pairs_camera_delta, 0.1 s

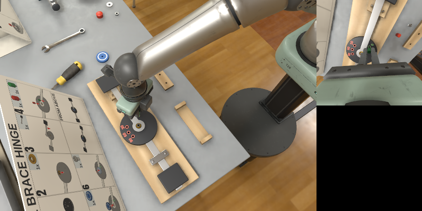R -62 16 792, 0 43 91, 50 -78 37, 11. Camera 791, 1 -43 -90

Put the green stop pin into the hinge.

position x=+0 y=+1 z=+3 grip=-10
